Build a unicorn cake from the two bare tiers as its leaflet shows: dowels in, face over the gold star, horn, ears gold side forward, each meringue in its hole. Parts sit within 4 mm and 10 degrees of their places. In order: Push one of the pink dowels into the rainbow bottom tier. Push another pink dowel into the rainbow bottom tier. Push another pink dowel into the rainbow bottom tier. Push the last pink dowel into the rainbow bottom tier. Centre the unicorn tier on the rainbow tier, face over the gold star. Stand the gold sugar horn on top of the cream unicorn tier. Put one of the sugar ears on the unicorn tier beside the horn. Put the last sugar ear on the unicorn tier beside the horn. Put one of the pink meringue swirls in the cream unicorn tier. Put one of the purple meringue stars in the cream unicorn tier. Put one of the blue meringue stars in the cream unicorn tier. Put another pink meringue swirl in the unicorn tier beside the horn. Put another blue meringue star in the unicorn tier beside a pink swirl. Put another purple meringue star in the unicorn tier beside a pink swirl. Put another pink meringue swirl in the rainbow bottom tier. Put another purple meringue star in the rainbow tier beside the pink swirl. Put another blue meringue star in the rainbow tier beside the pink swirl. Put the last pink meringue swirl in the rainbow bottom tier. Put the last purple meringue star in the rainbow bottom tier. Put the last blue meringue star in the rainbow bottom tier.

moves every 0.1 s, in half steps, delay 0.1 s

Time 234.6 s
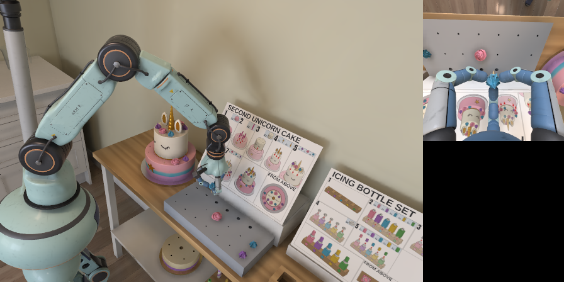C533 R513683455501600505473496596022t500480632i517510631m484509631e443569445

R404504595510524503500
R404504595508524500500
R404506595508524500500
R402506595510526501500
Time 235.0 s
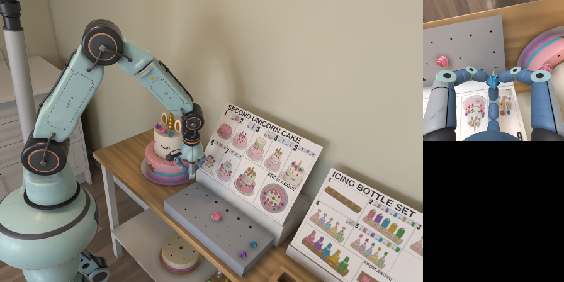C533 R492684476502599510490490599022t500480632i517510631m484509631e431562452

R405506593510524501500
R407508592508524500500
R418514585508522500500t500503498m503499499
R445528561506514500500
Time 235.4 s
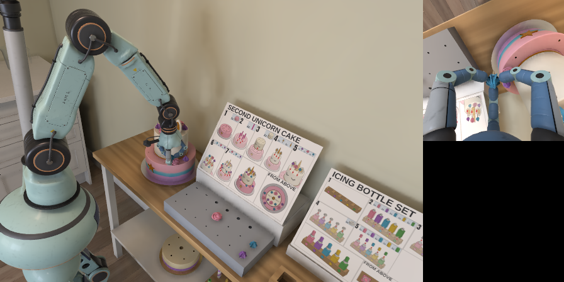C533 R472685496505599515509485598022t500480632i517510631m484509631e421558457

R473538536504506499500
R491528516
hold
hold
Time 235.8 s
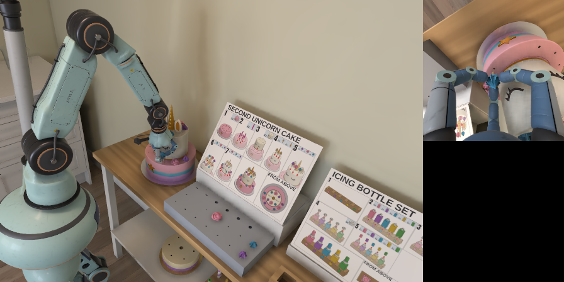C533 R465691505507598517515482597022t500480632i517510631m484510631e421559462

hold
R501508502
R503516505
R503516505
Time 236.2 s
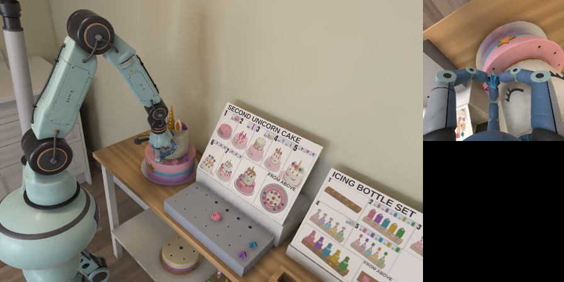C533 R464692505507598518515481597022t500480632i517510631m484510631e422560463

R503510503
R501508502
R501508502
R502506501
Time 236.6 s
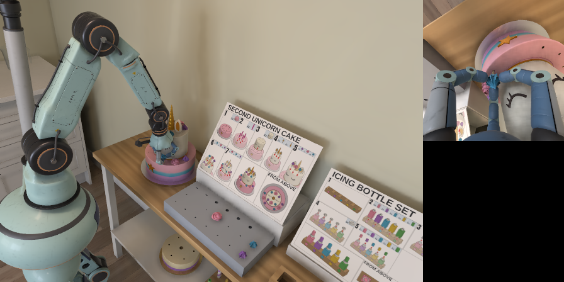C533 R465695506507598518515481597022t500480632i517510631m484510631e424561464

hold
R500500500
hold
hold
R499508502
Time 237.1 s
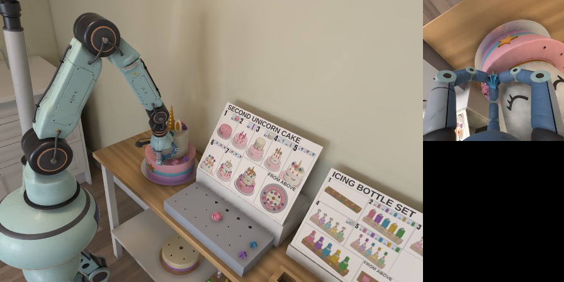C533 R465695506507598518515481597022t500480632i517510631m484510631e425562465

R499514502t500502499i498499499m502499499
R499512502t500501500i499500500m501500500
R500504500t500499500i501500500m499501500
Rt500497500i503501500m497502500
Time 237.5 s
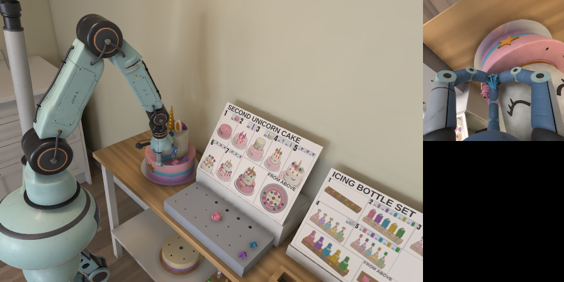C533 R465698507507598518515481597023t500480632i517510632m484510632e426563466

Rt500495500i504502500m496502500
hold
Rm497501500
hold
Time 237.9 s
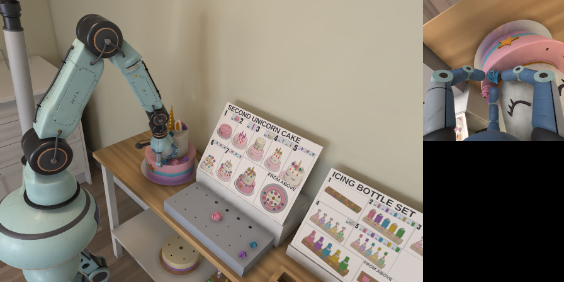C533 R465697507507598518515481597032t500475632i521512632m480512632e426563466

Rm498500501
Rt500500501i501500501
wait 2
R502480494
R509462482499500502500
R536470454498496501500
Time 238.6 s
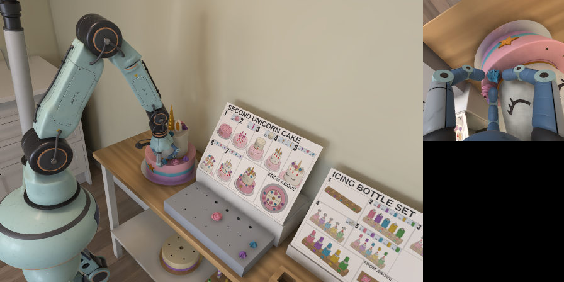C533 R465696506507598518515481597034t500475633i522512633m478512633e425562465

R564490429493492502500t500494500i505503500m495503500
R582506415491490504500
R587516413491488502500
R588520411491488502500
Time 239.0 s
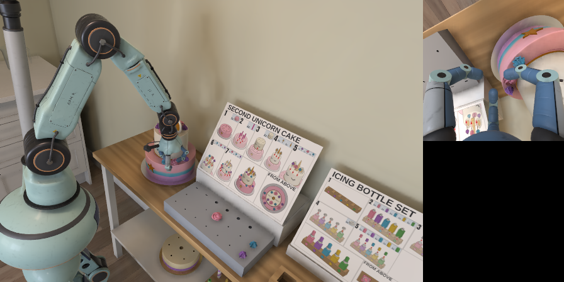C533 R477692493504599515510485598042t500470633i525514633m475514633e428562459

R589520409491490502500
R586520410491490502500
R586520410489488501500
R588518411490488499500
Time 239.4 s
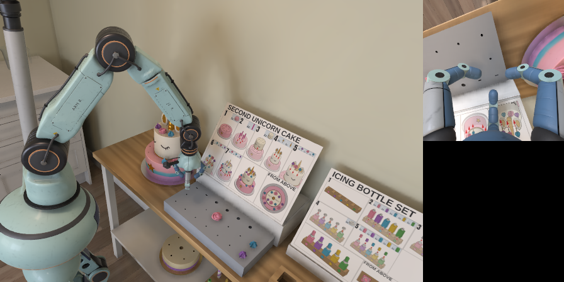C533 R496696473501600510502490600046t500469633i527515633m473515633e441568453

R588518411490490499500
R585520414492490500500
R579520421492490500500
R556524443492492500500
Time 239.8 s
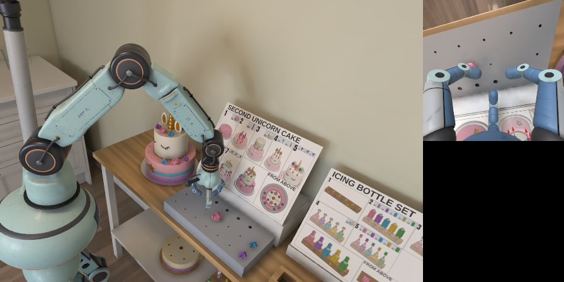C533 R514700454500600504494496600046t500469633i527515633m473515633e453577446

R532528468
R514520487
hold
hold
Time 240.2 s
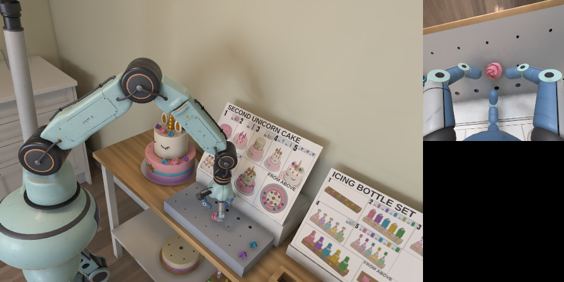C533 R523705445499600500490500600046t500469633i527515633m473515633e459584443

hold
R500522500t500503500i497499500m503499500
R500542500500498500500t500501500i497498499m503498499
R500546500t500502500i498499500m502499500
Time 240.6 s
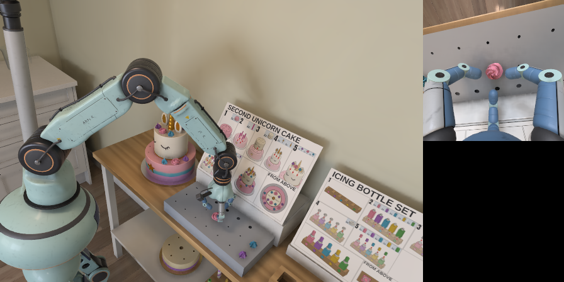C533 R522707445500600500490500600045t500470633i526515633m474515633e460585443

R500538500
R500522500
Rt500501500
hold
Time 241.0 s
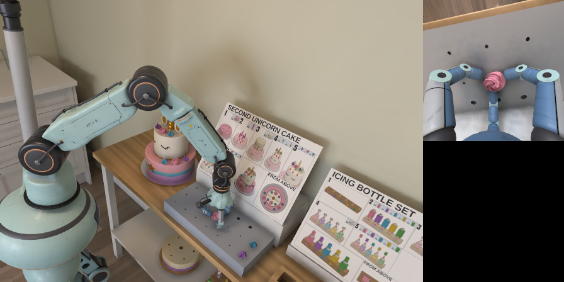C533 R523714445500600500489500599040t500472632i524514632m476514632e463589443

Rt500505500i496498500m504498500
hold
Rm504498501
Rt500498501i501500501m499500501
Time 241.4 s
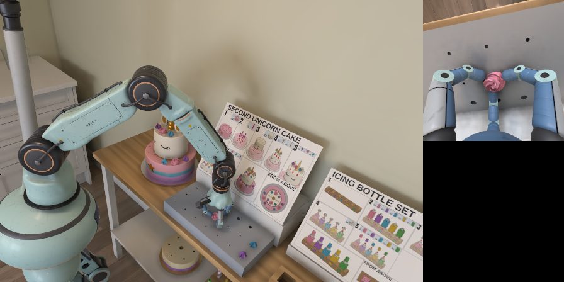C533 R523714445500600500489500599033t500476632i521512632m479512632e463589443

Rt500500499i498499499m502499499
Rt500501499i496498498m503498498
hold
Rt500502499m503498499
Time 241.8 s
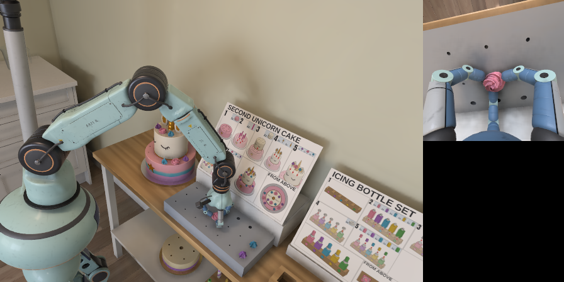C533 R523714445500600500489500599032t500475631i520512631m479512631e463589443

Rt500502500
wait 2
R500480500
R500454500
R498424501500502500500i497497499
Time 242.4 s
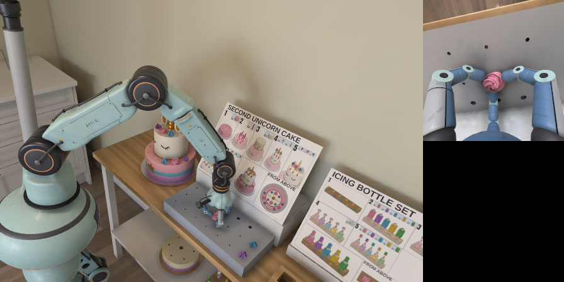C533 R523713445500600500489500599031t500476632i520512631m479511631e463588443

R490408507500506500500
R468404526501518498500
R443410546502532499500
R422432561504542499500
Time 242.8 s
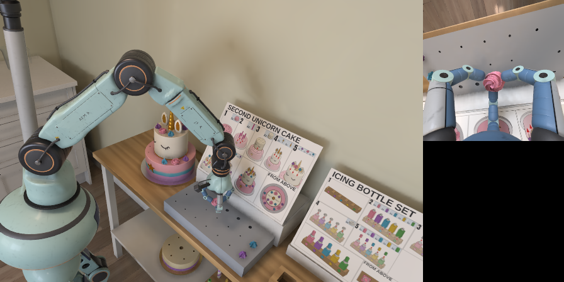C533 R519695448501600500496500600031t500475632i520512631m480511631e453576444

R411450570504548499500
R406462575504550499500
R403464576507552498500
R401466578507554498500
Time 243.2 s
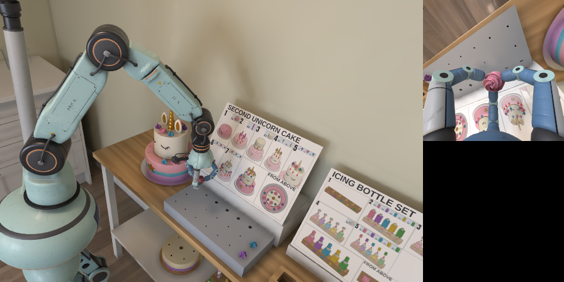C533 R501682462504600502529497596031t500475632i520512632m480511631e435563448

R401468576506552500500
R403468576506552500500
R405468577507552498500
R404468581507552498500
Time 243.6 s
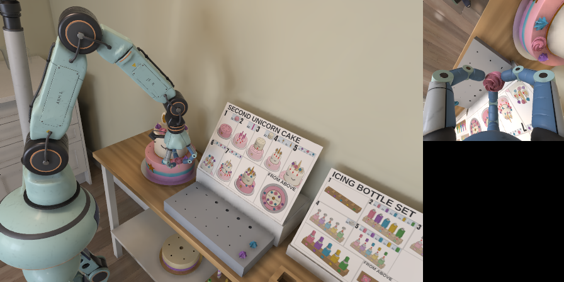C533 R480675478508600504564492577031t500475632i520512632m480511631e417555450

R405470583506554500500
R414476588506554500500
R420482598505554497500
R430488607505552497500i498497499m502498500
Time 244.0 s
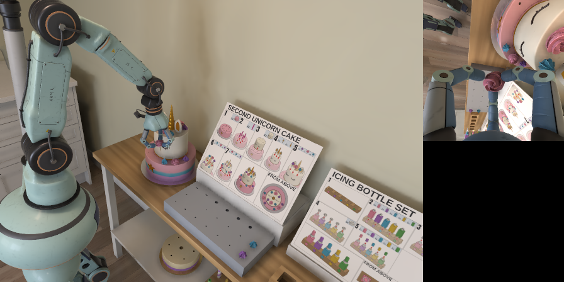C533 R461669496512599504588487545031t500475632i520512632m480511631e404551449

R436492613503554497500
R445500619503554497500
R454512618503550497500
R465540600503544497500
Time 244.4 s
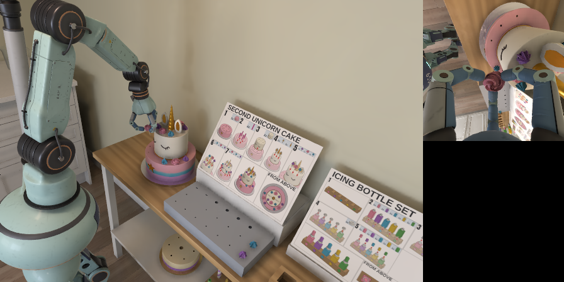C533 R447667519517599500598483507031t500475632i521511632m479511632e404553459

R475566578503534497500
R490584549502522499500
R499590525502512499500
R504576507
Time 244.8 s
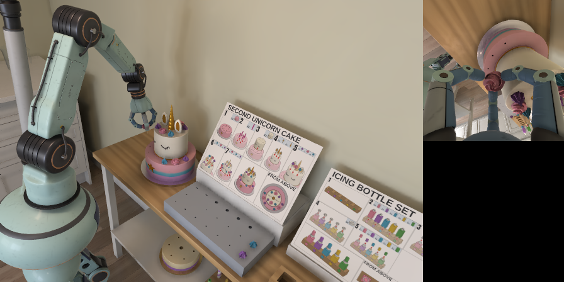C533 R442679536518598496596481481031t500475632i521511632m480511632e408561477

R504556501
R502532499
hold
hold
